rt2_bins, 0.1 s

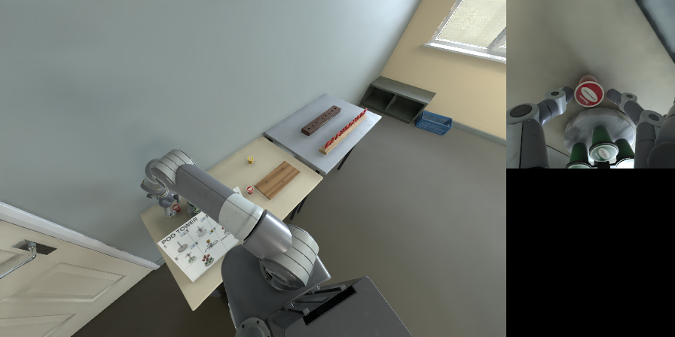R 618 365 872, 5 -3 -100, 87 -49 6, 51, tips 0 -38 176, 30 125 157, 0 36 178, -30 124 157. Base. Camera 9 126 1817, 57 -26 -78, -41 -91 0

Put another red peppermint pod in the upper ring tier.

0 128 128 128 128 128 128 186 128 125 128 128 128 128 128 134 128 128 128 128 128 128 128
